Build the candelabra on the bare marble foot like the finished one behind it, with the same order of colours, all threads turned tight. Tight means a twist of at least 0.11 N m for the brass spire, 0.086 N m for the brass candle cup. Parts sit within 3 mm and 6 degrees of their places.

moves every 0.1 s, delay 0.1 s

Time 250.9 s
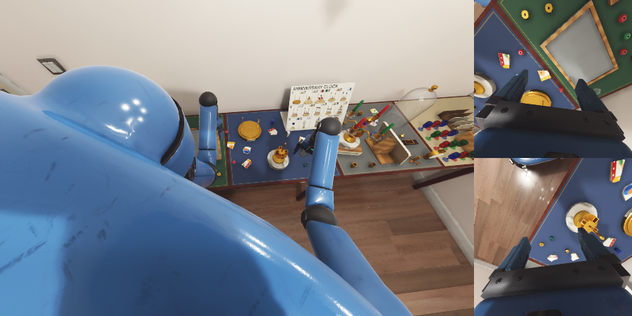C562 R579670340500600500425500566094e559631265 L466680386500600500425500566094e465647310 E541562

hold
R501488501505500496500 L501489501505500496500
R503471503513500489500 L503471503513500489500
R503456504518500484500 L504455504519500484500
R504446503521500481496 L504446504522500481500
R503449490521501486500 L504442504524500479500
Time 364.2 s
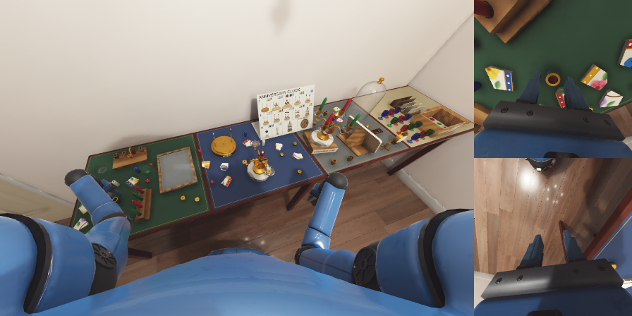C555 R597703323500600500425500566041e556654255 L336703329500600500445500416047e398635279 E499554

L500512499
L500508499
L500505500
hold
hold
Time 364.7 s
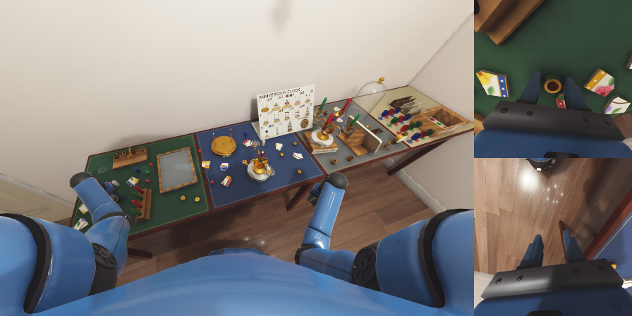C555 R597703323500600500425500566041e556654255 L336707329500600500445500416047e398635280 E499554

L500500500500500500475
hold
hold
hold
hold
hold
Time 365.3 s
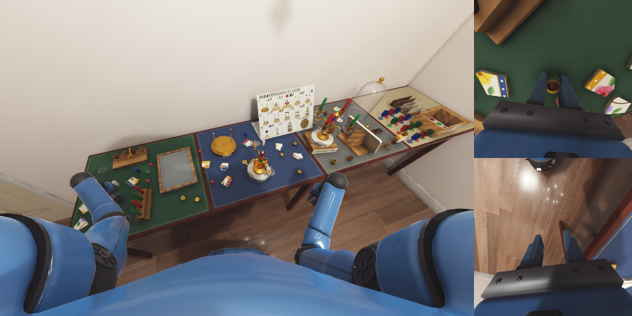C555 R597703323500600500425500566041e556654255 L336708329500600500445500416026e397635280 E499554

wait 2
L500483499
L501467500
L505458504500499500500
L511456509500499501500
L522460520502498502500
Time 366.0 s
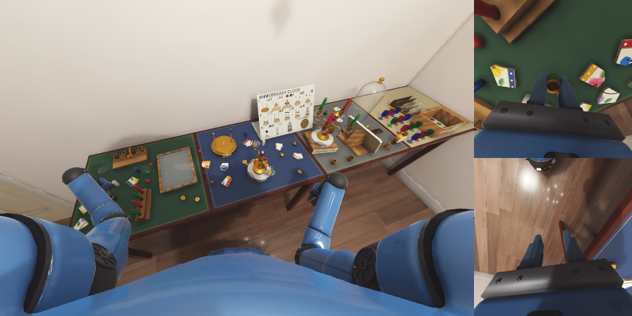C555 R597703323500600500425500566041e556654255 L337693330499600501446500416026e400637279 E499554

L533467531504497503500
L540472536504497504500
L544476535505497503500
L547480532506495502500
L550483528505493501500
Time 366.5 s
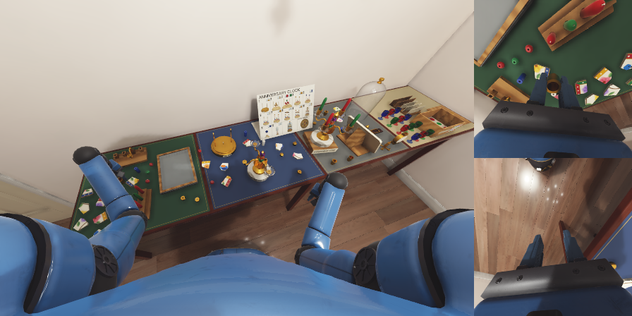C555 R597703323500600500425500566041e556654255 L358676347493599508451504413026e412641282 E499554

L553486524504492499500
L556488520504491498500
L557489518504491498500
L557489516504491497500
L557489514504491497500
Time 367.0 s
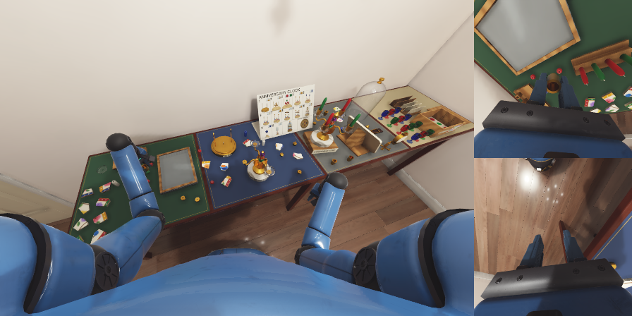C555 R597703323500600500425500566041e556654255 L389669359492599515466511407026e425644284 E499554

L558489514504491497500
L558489514505492496500
L559488513505493495500
L559488512506493495500
L557488511506493495500
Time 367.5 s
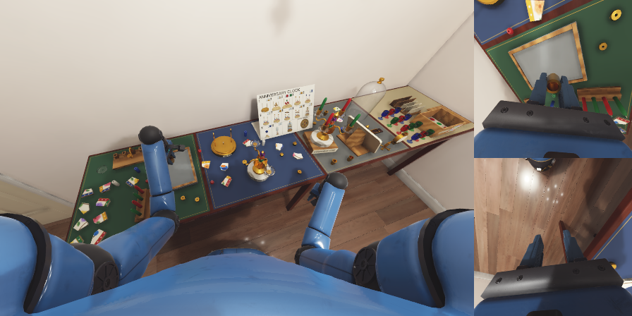C555 R597703323500600500425500566041e556654255 L421663366496597523482522404026e437645284 E499554

L550489509505495495500
L538491507504496496500
L521495504
hold
hold
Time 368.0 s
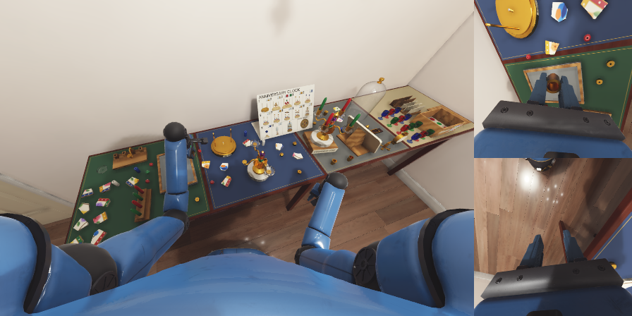C555 R597703323500600500425500566041e556654255 L442659370499596529491529405026e442645285 E499554

hold
hold
L500499500
B500501496
B502507483
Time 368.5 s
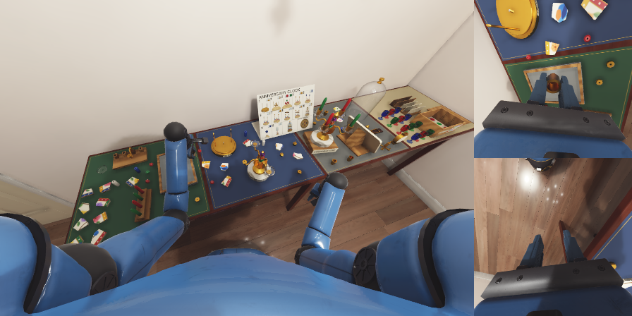C555 R597703323500600500425500566041e556654255 L442659370500596529491529405026e442645285 E499554

B506516465
B509524450
B511528441
B511528439
B511526443
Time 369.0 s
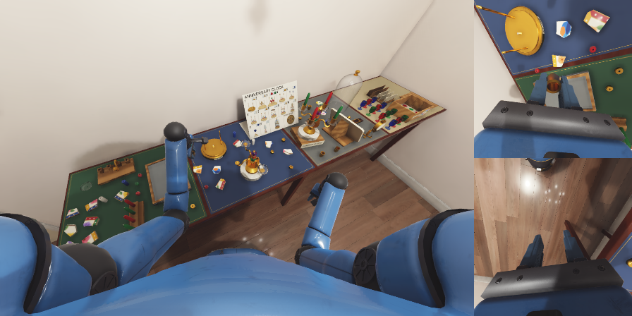C554 R597703323500600500425500566041e556654255 L442659370500596529491529405026e442645287 E499554

B508521452
B505515466
B502506485
hold
hold
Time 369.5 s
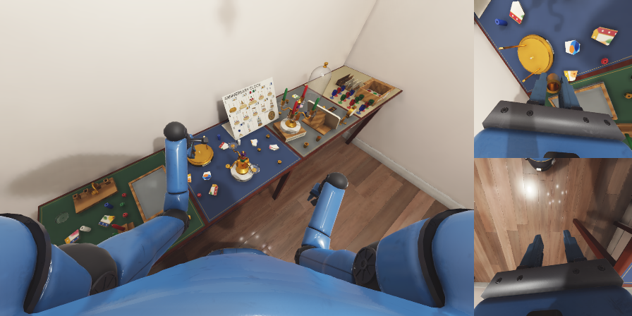C555 R597703323500600500425500566041e557654255 L442659370500596529491529405026e442645285 E499554

hold
hold
hold
L513501508497492497500
L529501517494483493500
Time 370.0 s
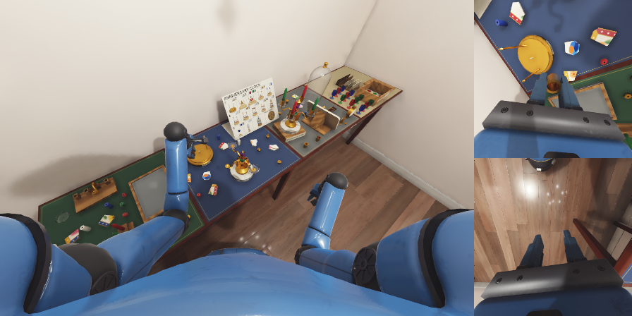C555 R597703323500600500425500566041e556654255 L442659370500596529493529404026e443644287 E499554

L541500523491476492500
L548500525490472493500
L550500525490469494500
L550500524490467496500
L549500523491467498500
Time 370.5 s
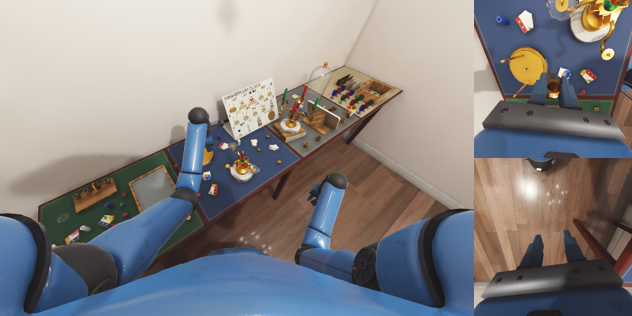C555 R597703323500600500425500566041e556654255 L467660383502599511545509411026e454630306 E499554

L548501521492467499500
L541503517495471499500
L532504512498478500500
L518503506500488500500
hold
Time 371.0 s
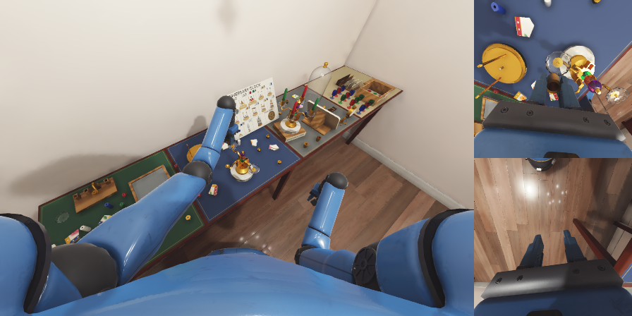C555 R597703323500600500425500566041e556654255 L489661392500600500583500444026e465614317 E499554

hold
hold
hold
hold
L501500501
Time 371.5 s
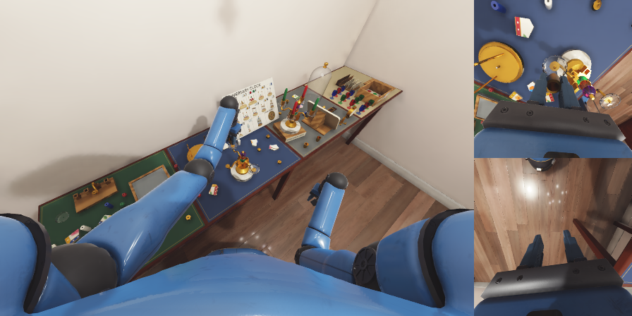C555 R597703323500600500425500566041e556654255 L489662392500600500584500446026e465614317 E499554

hold
hold
hold
L502505504
L505511507499500500500
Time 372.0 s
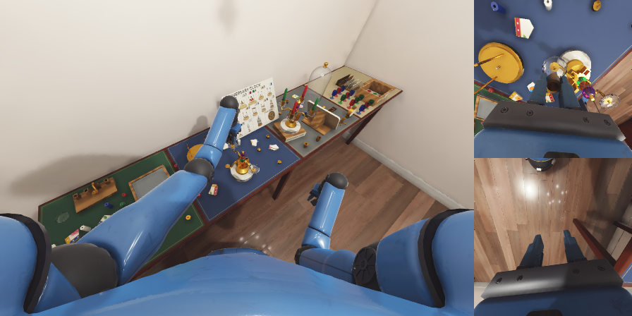C555 R597703323500600500425500566041e556654255 L490663393500600500584500445026e466613318 E499554

L504509505
L502506501
L500507499
L499508499
L499505500
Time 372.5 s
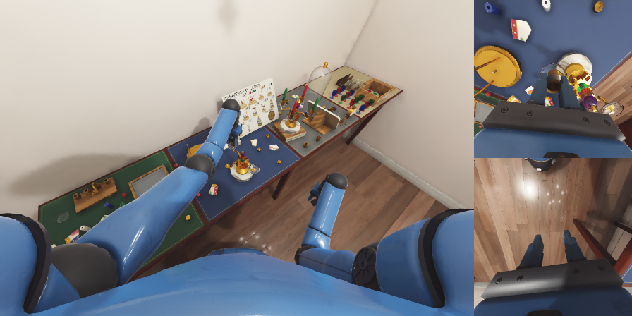C555 R597703323500600500425500566041e556654255 L491668394500600500584500445026e466611319 E499554

hold
hold
L500501500500523500500
L500501500501546500500
L500501500501553500500
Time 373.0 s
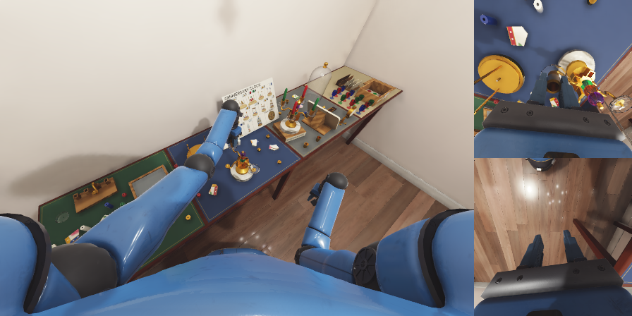C555 R597703323500600500425500566041e556654255 L491668395501600500560499420026e466611319 E499554

L500501500500553501500
L500501500500554501500
L500501500501555500500
L500501500501554500500
L500501500500554500500
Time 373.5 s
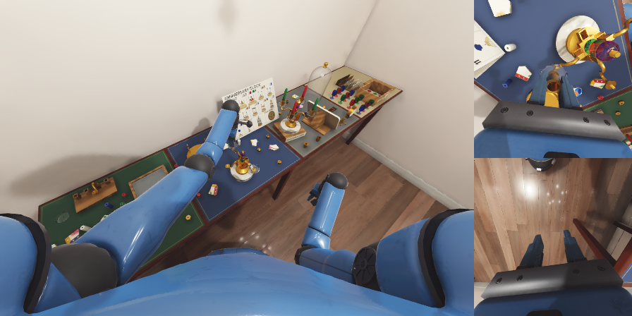C555 R597703323500600500425500566041e556654255 L491668395501600500463500407026e466610319 E499554

L501501500500554501500
L501501500500554500500
L501500499500554500500
L501500499500553500500
L500501499500554500500
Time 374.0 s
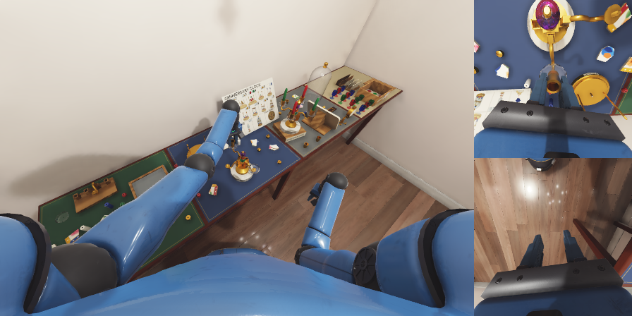C555 R597703323500600500425500566041e556654255 L491668395500600500401500485026e466610319 E499554

L500501499500554500500
L500501499500554501500
L500500499500554501500
L500500499500553500500
L500500499500553500500
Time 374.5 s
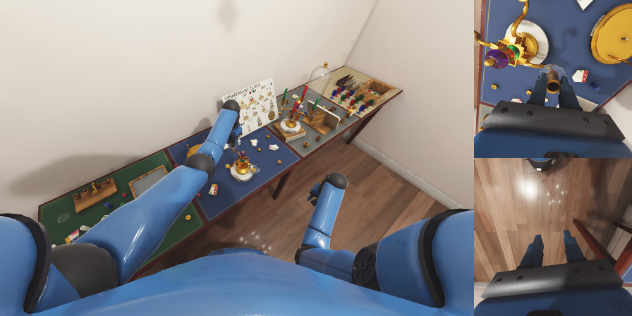C555 R597703323500600500425500566041e556654255 L491668395501600499437501578026e466610319 E499554

L500500499501554501500
L500501499501554501500
L500501500501554501500
L500501500500554500500
L500501500500554500500
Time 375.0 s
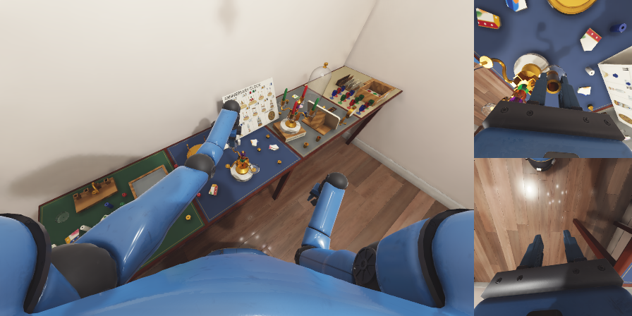C555 R597703323500600500425500566041e556654255 L491668395500600499535501594026e466610319 E499554

L499501500501553500500
L500500499501553500500
L500500499500550500500
L500500499500531500500
L500500499500511500500
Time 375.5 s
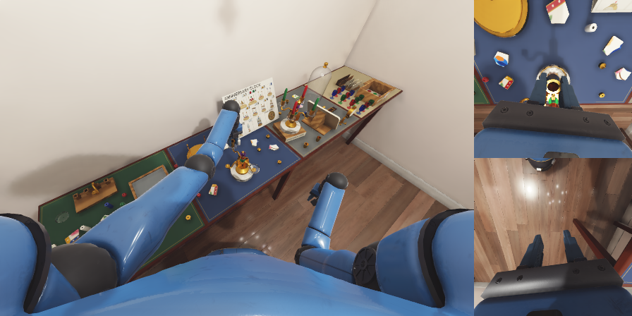C555 R597703323500600500425500566041e556654255 L491668395500600500595500532026e466611319 E499554

hold
hold
L500500499500499500510
L500500499500499500509
hold
L500500500
